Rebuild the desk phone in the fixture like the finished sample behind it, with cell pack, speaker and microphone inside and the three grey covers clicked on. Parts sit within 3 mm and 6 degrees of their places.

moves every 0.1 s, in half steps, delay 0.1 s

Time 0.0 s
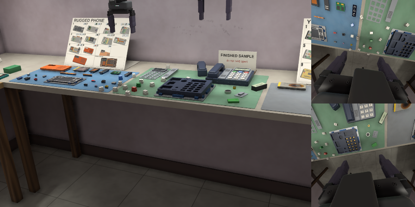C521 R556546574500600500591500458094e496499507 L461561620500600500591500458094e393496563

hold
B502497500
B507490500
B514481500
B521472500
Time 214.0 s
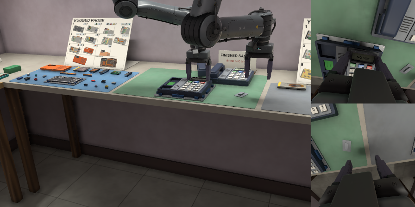C521 R595601556500600500591500459071e533541494 L543615601500600500591500458078e469530605

L474496438
L477498446
L486500466
L494504487
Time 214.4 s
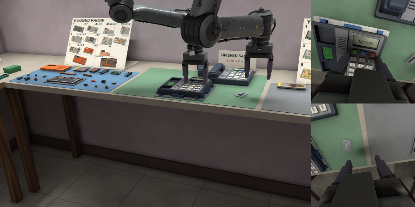C521 R595601555500600500591500459071e533541494 L538614589500600500591500458078e465534601

L498508497
L500512500498500501500
L500514500
L500514500
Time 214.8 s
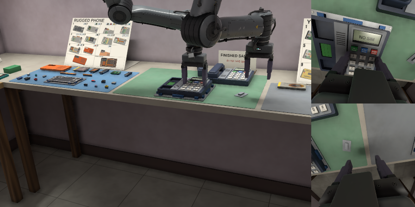C521 R595601556500600500591500459071e533541493 L538616588500600500591500458078e464534600

L500520500
L500526500
L500530500
L500530500
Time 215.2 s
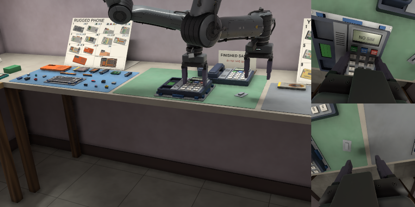C521 R595602556500600500591500459071e533541493 L537616588500600500591500458078e465534599

hold
L500530500
hold
L500528500
L500514500
R503498501 L500498500
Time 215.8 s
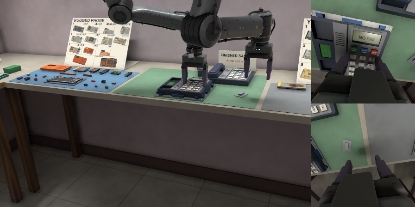C521 R595602556500600500591500459071e533541493 L538616588500600500590500457078e464535599

R499504505500504500500 L500492500
R489512513500510500460 L495486503
R477532531500520500460 L474472511e481496514
R464548548500532500460 L451458520e466482544
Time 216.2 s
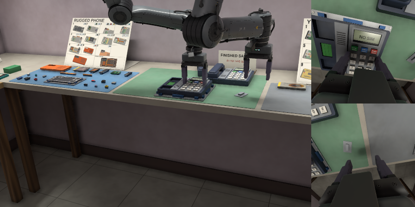C521 R594603557500600500590500456071e535542492 L537615588500600500591500458078e464535599

R459556556500536500460 L425452534e450452591
R461554555500534500472 L403452541e433432609
R469538538500526500500 L389462545e419426597
R483520518501514502500 L385476542e410420583
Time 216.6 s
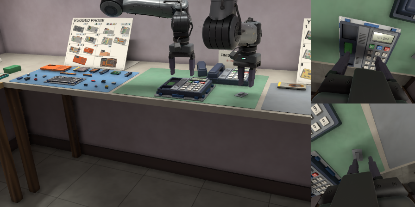C521 R586614568500600500575500434031e548543489 L522604594501600500591500458078e453526616

R494508506 L385490542e401426561
R498502504502502499500 L386496544e390446527
L388500543e383458504
L390502542e379462487
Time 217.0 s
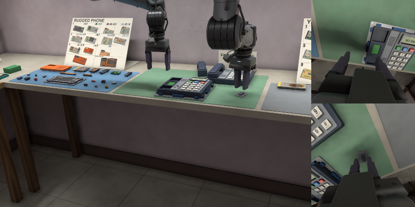C521 R584617571500600500571500429026e550544489 L496601604500600500591500458078e430511629

L389500545
L389500545
L396500540
L409502535
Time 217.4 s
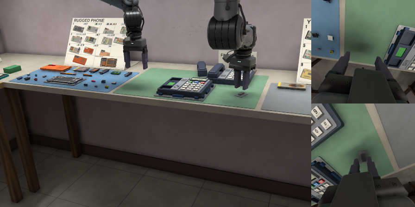C521 R584617571500600500571500429026e550544489 L471601614500600500591500458078e404501624

L438502526
L469500514
L489500505
hold
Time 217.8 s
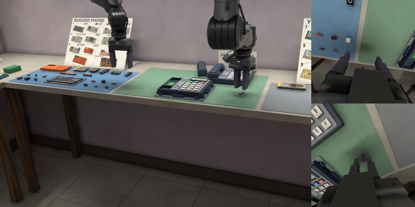C521 R584617571500600500571500429026e550544489 L457601619500600500591500458078e392493620

hold
hold
hold
R502514499
R501526497
